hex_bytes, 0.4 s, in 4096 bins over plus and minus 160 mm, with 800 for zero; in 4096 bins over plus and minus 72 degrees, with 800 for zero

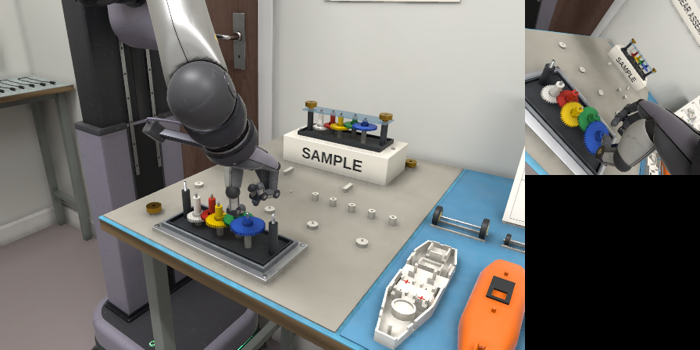R -18 274 504, -1 100 -3, 60 3 80, 10, tips 15 23 90, 14 55 91, 5 36 62, -8 34 55. Base. Camera 342, 0 40 92, 100 0 0

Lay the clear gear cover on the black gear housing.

90DACC66A8087E1861E6D8058117FF8027F4801800800800800800800800800800
